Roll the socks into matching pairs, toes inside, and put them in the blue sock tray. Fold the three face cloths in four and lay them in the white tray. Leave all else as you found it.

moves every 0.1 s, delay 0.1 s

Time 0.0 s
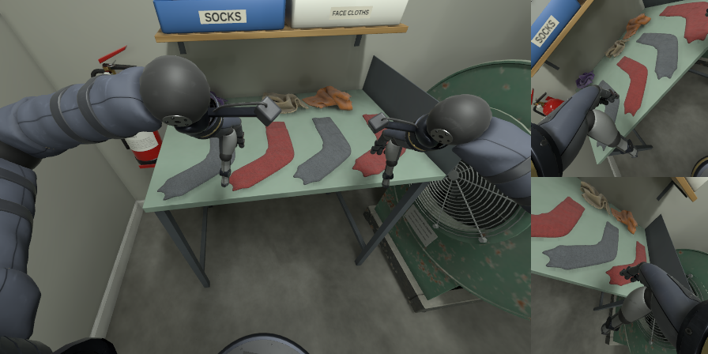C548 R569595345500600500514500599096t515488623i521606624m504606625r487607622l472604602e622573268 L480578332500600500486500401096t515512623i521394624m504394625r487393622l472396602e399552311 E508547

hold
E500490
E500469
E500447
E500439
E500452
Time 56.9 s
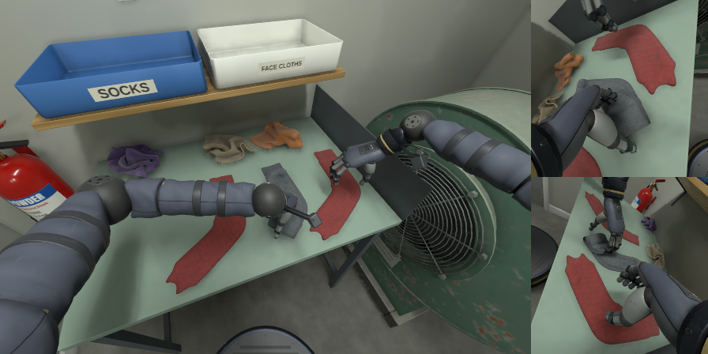C549 R561626353500600500400500509063t515508624i521585625m504586625r488586622l472588609e618569284 L511646328497600493455492411091t515506624i521401625m504400625r487401621l472401605e421587306 E500549

L492502485504500498500e489502495
L494501488e492501497
L496501492502500499500
L498501496
hold
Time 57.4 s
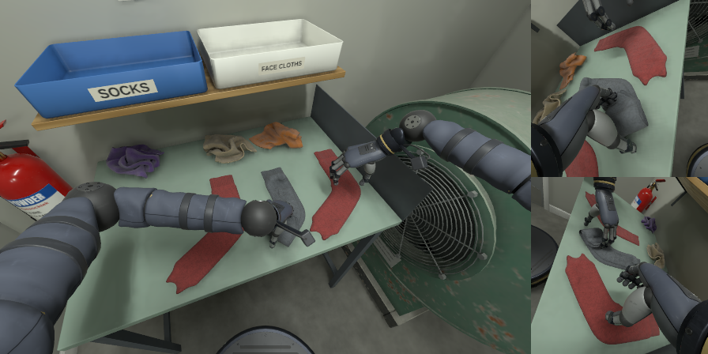C549 R561626353500600500400500509063t515508624i521585625m504586625r488586622l472588609e618569284 L509646324499600497455497411091t515506624i521401625m504400625r487401621l472401605e417588304 E500549

hold
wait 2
R493501501500497500500
R485502502500494500500
R477505503500491501500
R473507504500488501500
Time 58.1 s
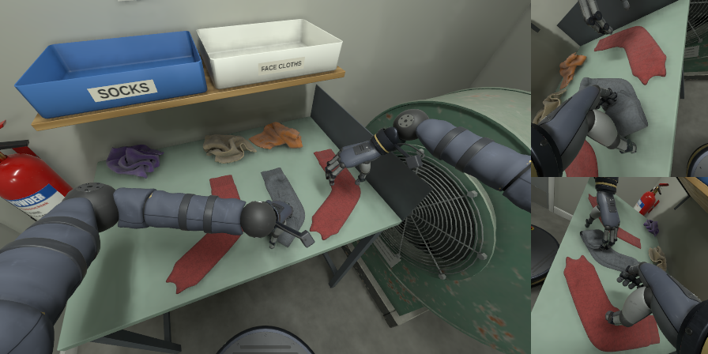C549 R554628354499600499400499498063t515508624i521585625m504586625r488586622l472588609e614570288 L509646324499600497455497411091t515506624i521401625m504400625r487401621l472401605e417588304 E500549

R472509503500487501500
R473510502500487501500
R474512501500488501500
R475512501500488501500e478505516
R476513500500487501500 L500500500
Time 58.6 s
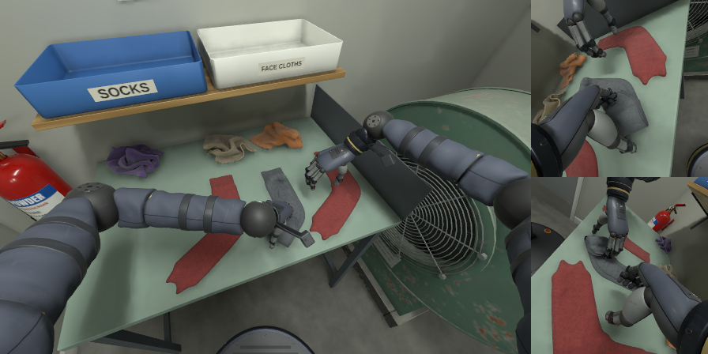C549 R541633355497600499403497478063t515508624i521585625m504586625r488586622l472588609e603574297 L509646324499600497455497411091t515506624i521401625m504400625r487401621l472401605e417588304 E500549

R476513499500487501500
R476516498501488500500
R477516497501489499500
R480519496501490499500
R484520497500492499500
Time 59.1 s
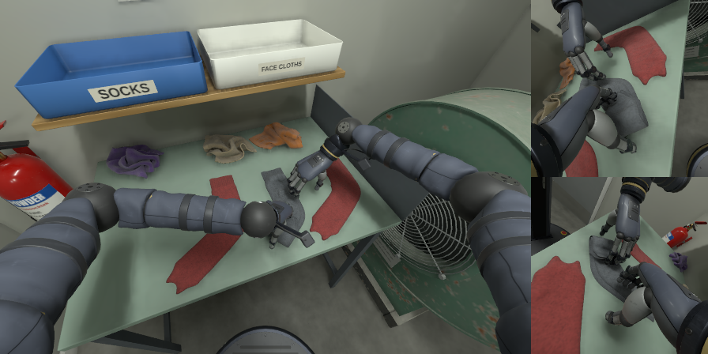C549 R528643354498600499410498455063t515508624i521585625m504586625r488586622l472588609e591579303 L509647324499600497455497411091t515506624i521401625m504400625r487401621l472401605e417588304 E500549

R492518498500495499500
R497514499
R500508500
hold
hold
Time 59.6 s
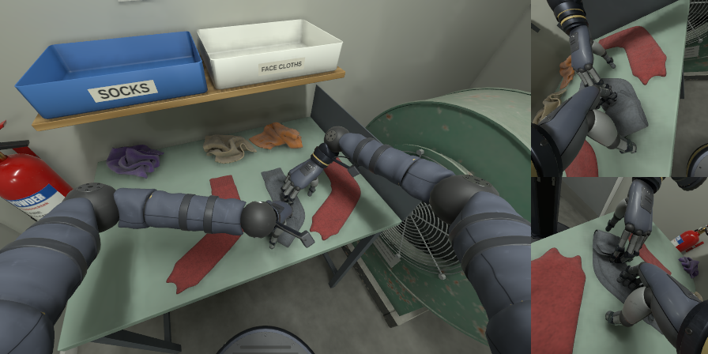C549 R527648354498600499412498453062t515508624i521585625m504585625r488586622l472588609e586582304 L509646324499600497455497411091t515506624i521401625m504400625r487401621l472401605e417588304 E500549

hold
L499500498
Rm500500501 L498500496
L496500493
L495500492
L496501492
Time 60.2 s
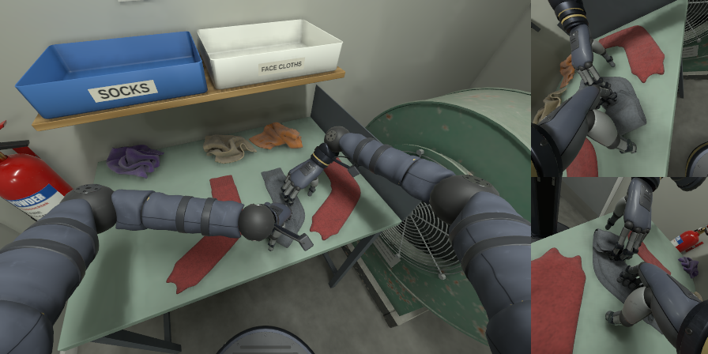C549 R527648354498600499412498453062t515508624i521585625m504585626r488586622l472588609e587582304 L507646321499600497455497411091t515506624i521401625m504400625r487401621l472401605e415589303 E500549

Ri499500501 L496501491
L496500491
L495500491501500500500
L495501491
L495501491
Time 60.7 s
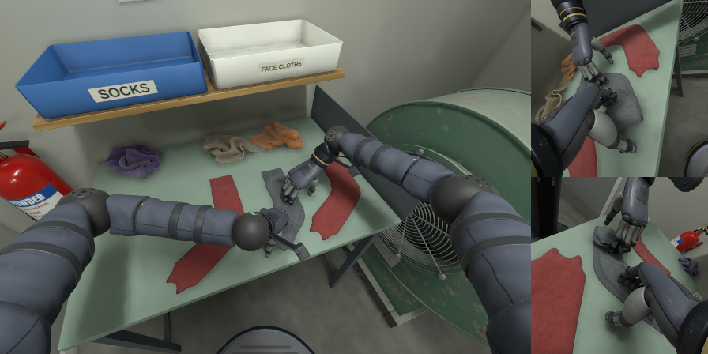C549 R527648354498600499412498453062t515508624i521585626m504585626r488586622l472588609e587582304 L505647317499600498455498411091t515506624i521401625m504400625r487401621l472401605e413590302 E500549

Ri500500499 L496500492
L496500492
L496500493
L497500495500500499500
Ri501499500m500500499
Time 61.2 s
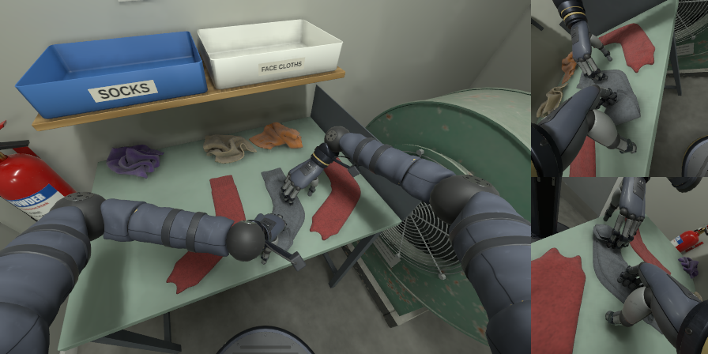C549 R527648354498600499412498453063t515508624i521586625m504585626r488586622l472588609e587582304 L503647313499600499455498411091t515506624i521401625m504400625r487401621l472401605e411591300 E500549

hold
hold
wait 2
Rm500500501 L501499502t500495500i500505500m500505500r500505500l500504502
L503498504t500491500i500508500m500507500r500506500
Ri499500500 L504497505t500489501i500506501m500503500r500506500l500504502
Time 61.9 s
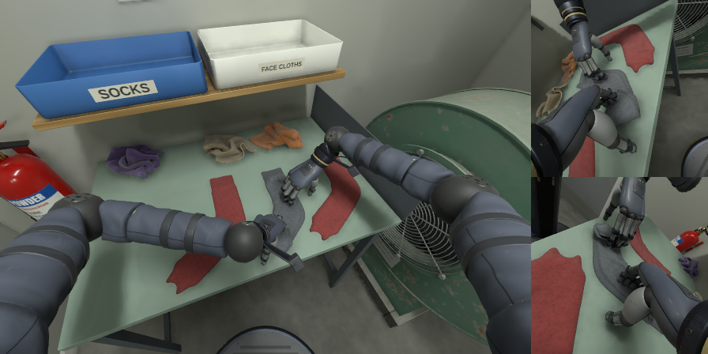C549 R527648354498600499412498453062t515508624i521585625m504585625r488586622l472588609e587582304 L503646313500600498455499411086t515503624i521404625m504403625r487403621l472403606e411591300 E500549

L505495506t500498500i500503500m500503500r500504500l500502501
L504493505t500497500i500504500m500505500r500505500l500504502e505493506
L504492504501500500500
Ri500500501 L504491504t500499500i500501500m500501500r500504500l500504501
L503490503t500484499i500508500m500504500r500505500l500505501
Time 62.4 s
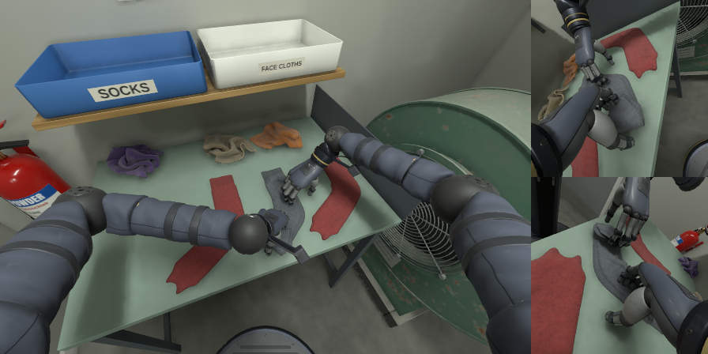C549 R527647354498600499412498453062t515508624i521585625m504585625r488586622l472588609e587582304 L505643316500600499455499411070t515496625i521411625m504410625r487411621l472409609e414588303 E500549

L501492501501500500500t500499500i500501500m500502500r500500501l501500500
L500496499502500499500t500492500i500505500m500504500r500504500l500503500
L498499495502500499500t500507500i500497500m499500500r500498500l501499500
L496502491502500499500r500498500l500499500
Ri501500499 L496504492502500499500m500499500l500499500
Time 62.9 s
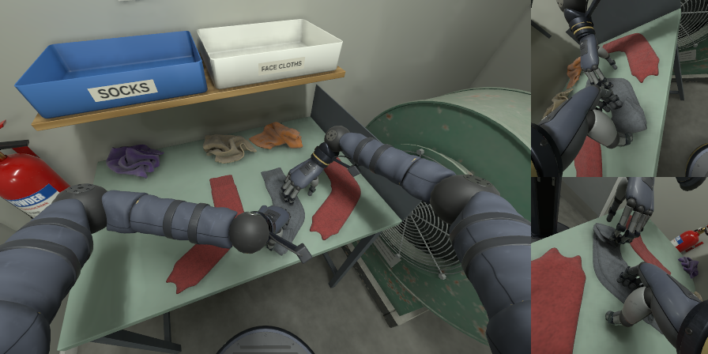C549 R527647354498600499412498453063t515508624i521585626m504586625r488586622l472588609e587582304 L505640315501600502455502411062t515490625i521414625m504412625r487414621l473412609e413588302 E500549

L497506494502500498500l500498500
Rm500499500 L498508496503500498500
L498510497
L499510499
L500510500501500500500
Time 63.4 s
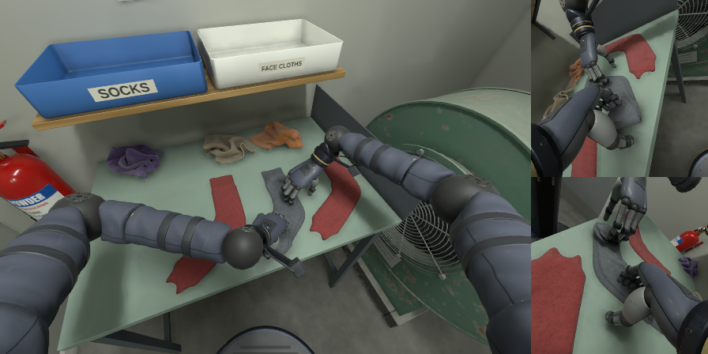C549 R527647354498600499412498453062t515508624i522585625m504585625r488586622l472588609e587582304 L504645313503600506455507411067t515494624i521412625m504412625r487411622l473411609e411592300 E500549

Ri500499500 L500508500
L500505500
Ri499500500 L500503500
hold
hold
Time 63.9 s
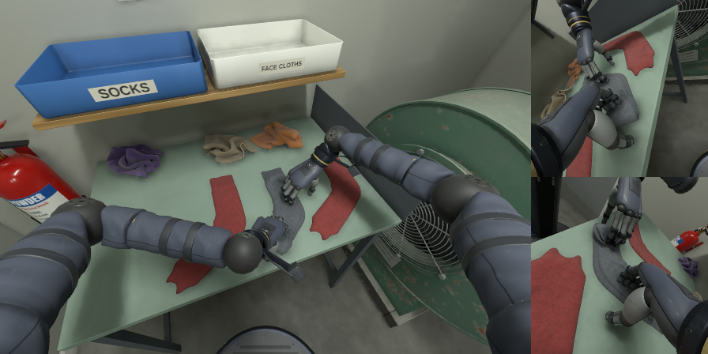C549 R527647354498600499412498453062t515508624i521585625m504585625r488586622l472588609e587582304 L504647313503600507455508411068t515494624i521412625m504412625r487411622l473411609e411593299 E500549

Ri500500501
Li501499500m500500501
hold
Rm499500500
R501499500500501500500e502496501
R504491501499504502500
R508482503499507504500
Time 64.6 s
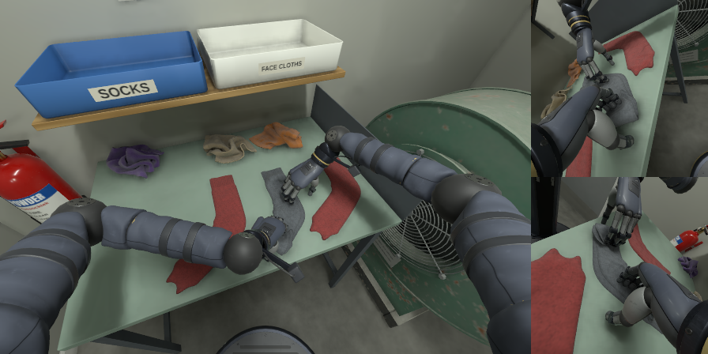C549 R528645354496600498410496456062t515508624i521585626m503585625r488586622l472588609e588581304 L504647313503600507455508411068t515494624i522411625m504412626r487411622l473411609e411593299 E500549

R511481504499511506500i500500499m501500500
R512485503499514507500 Li499500500
R513491502499515508500
R513495501500516508500
R513497499500516507500 Lm500499500
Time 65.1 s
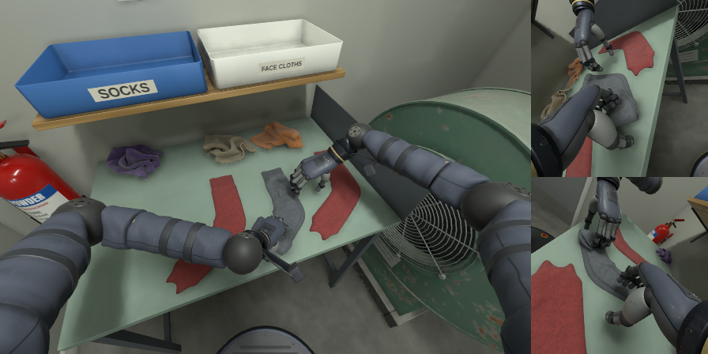C549 R534639355483599500403483481062t515508624i521585625m504585625r488586622l472588609e600581297 L504647313503600507455508411068t515494624i521411625m504412626r487411622l473411609e411593299 E500549

R513497497501516507500e526501478
R513498496501516507500e526500477 Li500501500
R514498495501516507500
R513499493501516507500
R513499492501516507500
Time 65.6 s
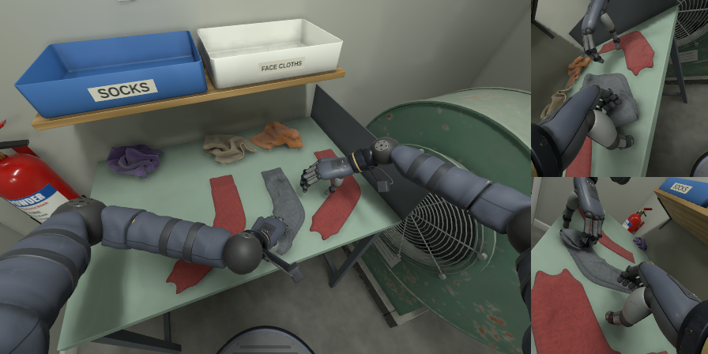C549 R540638353473596508404472507062t515508624i521585625m504585625r488586622l472588609e613582284 L504647313503600507455508411068t515494624i521412625m504411625r487411622l473411609e411593299 E500549

R513499490500516507500
R513499489500516507500
R513500488501516507500 Li501500500
R512501486501516507500 Lr501500500
R511500484501516507500
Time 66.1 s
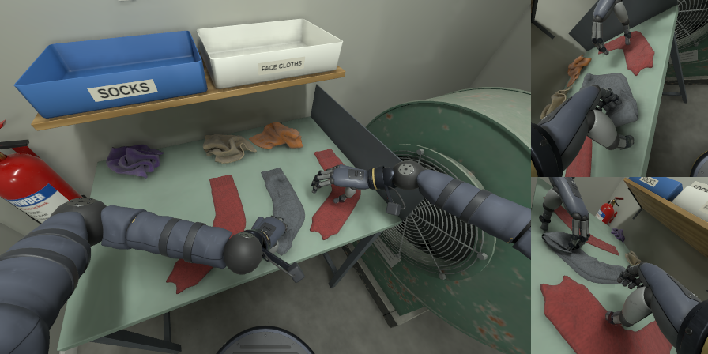C549 R546637347465592518415461534062t515508624i521585625m504585625r488586622l472588609e624581268 L504647313503600507455508411068t515494624i521412625m504411625r487411622l473411609e411593299 E500549

R511500484501515507500 Lm499500500
R509500487501512506500
R505501490500509504500
R502501495 Li500501500
hold
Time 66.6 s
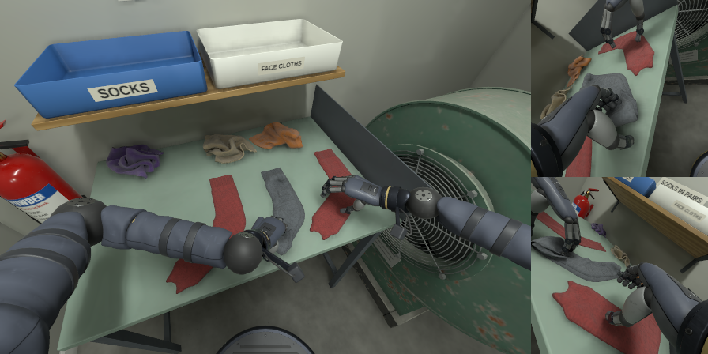C549 R550637342461588526427453550062t515508624i521585625m504585625r488586622l472588609e629580257 L504647313503600507455508411068t515494624i521412625m504411625r488411622l473411609e411593299 E500549

Lr499500500
hold
Lm501500500
Li499500500
L500500501t500492500i500509500m500508500r500508500l500507500
L501500503499500500500t500488500i500513500m500512500r500512500l500511500
L502500504i500512500m500512500r500512500e503494504
L502500503498500501500t500490500i500512500m500512500r500512500l499509499e503495504
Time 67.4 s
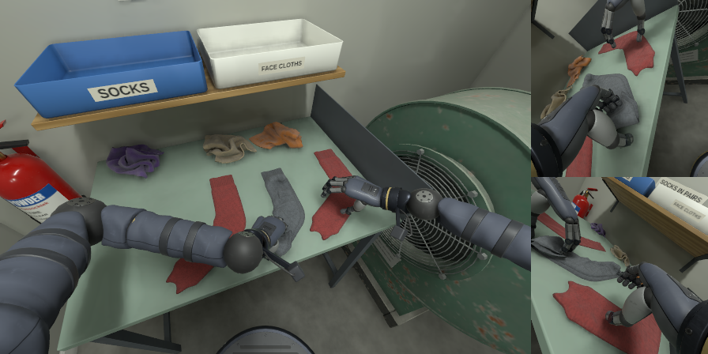C549 R550637342461588526427453550062t515508624i521585625m504585625r488586622l472588609e629580257 L505647313504600506455507411051t515486625i521421625m504420625r487420622l473420609e411592300 E500549

L502500503t500491500i500512500m500512500r500512500l499511500e503497503
L501500504497500502500t500491500i500512500m500512500r500512500l500512500
L501499504495500503500t500490500i500511500m500511500r500511500l500511500
L502499504492500504500t500490500i500506500m500504500r501506500l500505500
L502499505491500504500t500495500i500504500m500504500r501504500l500503500
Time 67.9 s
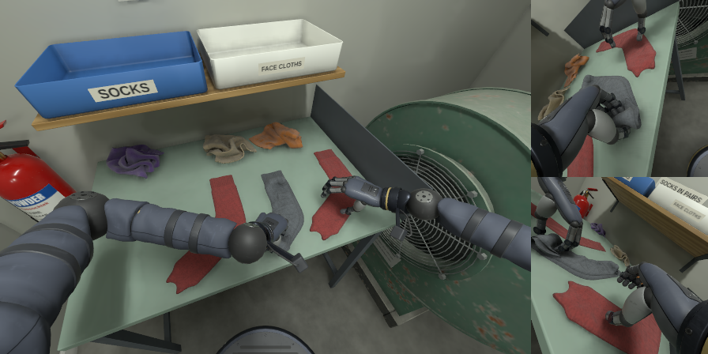C549 R550637342461588526427453550062t515508624i521585625m504585625r488586622l472588609e629580257 L505646315500600500455500411021t515473625i521437626m504437625r487437622l472435609e414590302 E500549

L502498505491500504500t500495500
L502498505492500504500t501488496i500508498m500504499r500507500l500507500
L503498505492500505500t502476491i499514495m500506498r500507500l500507500
L503499505491500505500m500506498l500506500
L503499505490500505500t501487495i499509497m500504499r500504499
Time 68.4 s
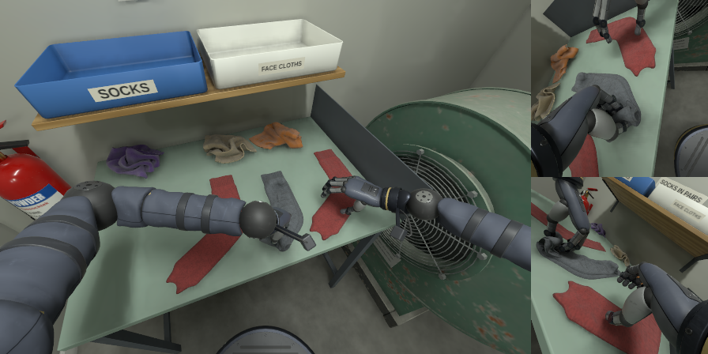C549 R550637342461588526427453550062t515508624i521585625m504585625r488586622l472588609e629580257 L507646317491598482455480413006t516463623i521443625m504441624r488444622l472443609e419586305 E500549

L503499505490500505500t500491497i500507498m500503499
L502499505490500505500t500494498i500506498m500502499l500501500
L502499504490500505500t500496499i500505499m500501500
L503499505490500505500t500497499i500504499
L503499505492500504500t500498500i500503500
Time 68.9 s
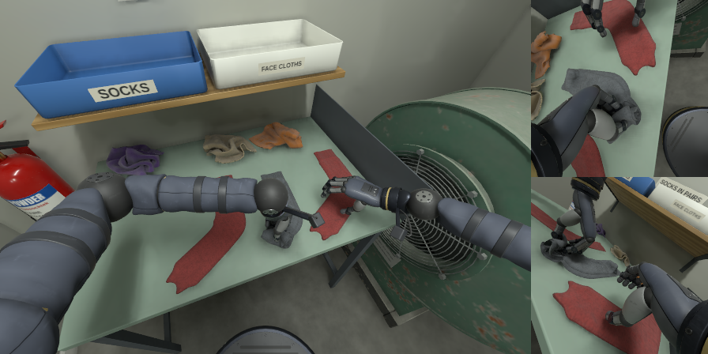C549 R550637342461588526427453550062t515508624i521585625m504585625r488586622l472588609e629580257 L508645319483593466458462418008t516465623i521443625m504441625r487446622l472444609e425584308 E500549

L501500504494500503500t499499500r500502500l500501500e509495504
L501500502496500502500i500502499
L500500501498500501500
Lt499498500
Li500501500
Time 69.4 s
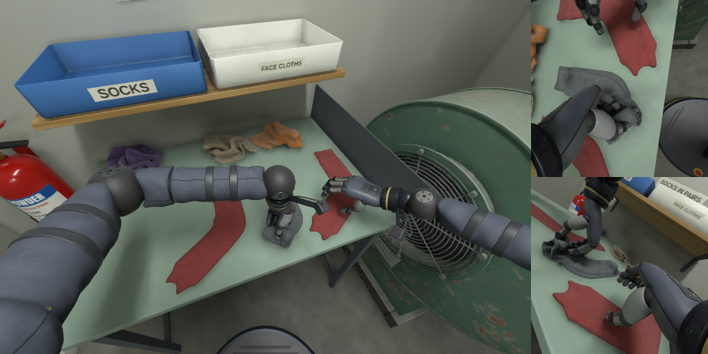C549 R550637342461588526427453550062t515508624i521585625m504585625r488586622l472588609e629580257 L508644320479588458460453421010t516467625i521443625m504442625r487447622l472445609e428582309 E500549

hold
Lt500498500m500500501
Lr500501500l500501500
Lm500501500r500502500
Li499503500l501502500
Lt499497499
Lm500501500
Lr500502499l500501500
L500500500499500501500
L501500502497500502500m500501500
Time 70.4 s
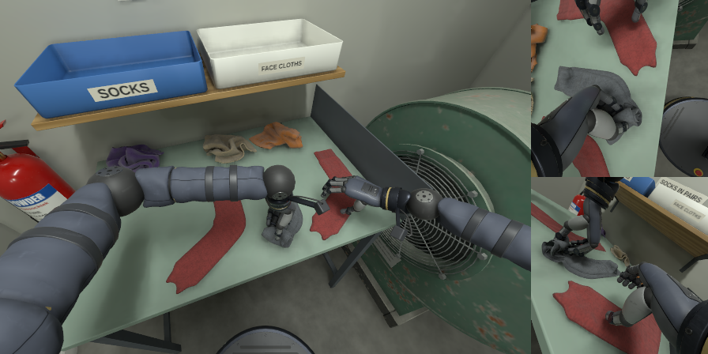C549 R550637342461588526427453550062t515508624i521585625m504585625r488586622l472588609e629580257 L508645320479588458460453421009t515467625i521444626m504442625r487449622l473448609e428582309 E500549

L502499504494500503500
L503499505490500505500
L503499506488500506500
L503498506488500507500
L503498507488500507500
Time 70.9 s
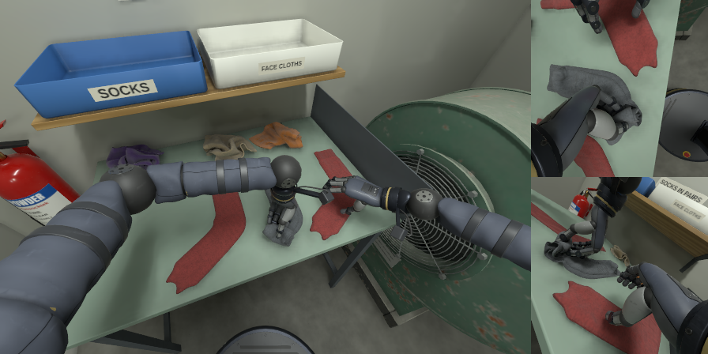C549 R550637342461588526427453550062t515508624i521585625m504585625r488586622l472588609e629580257 L509644322471577443465436431009t515467625i521444626m504443625r487449622l473448609e437582311 E500549

L504498506487500506500
L503499505488500505500
L502500504491500505500
L502500503494500503500
hold
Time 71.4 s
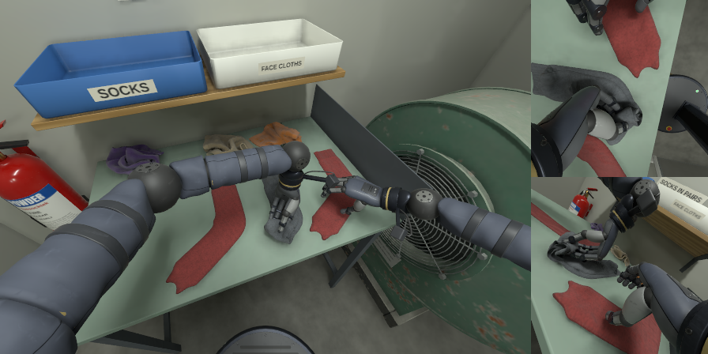C549 R550637342461588526427453550062t515508624i521585625m504585625r488586622l472588609e629580257 L510643324465563431472422444009t515467625i521444626m504443625r487449622l473448609e448581311 E500549

hold
hold
hold
L500498501502500500500t499500500i500499500m500497500r500496501l499496501
L501497502503500499500t499511501i501486501m500486501r499483502l497484503
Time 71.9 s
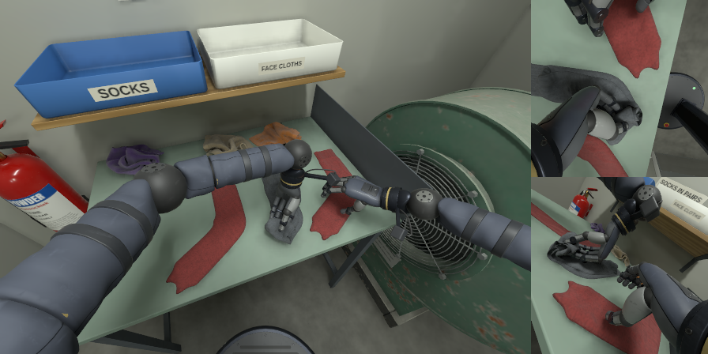C549 R550637342461588526427453550062t515508624i521585625m504585625r488586622l472588609e629580257 L510642324465562430472422444010t515467625i521444626m504442625r487449622l472447609e448581311 E500549

L501497503504500498500t500522500i500477500m500480501r500474501l500476502
L501498503504500498500t500523499i500474499m500477500r500473499l500473500
L501498503504500498500i500481499m500483499r501482499l501481498
L501498502504500498500i500490499m500487499r501489499l501487497
L501498502506500497500i500494499m500490499r501494499l501493498
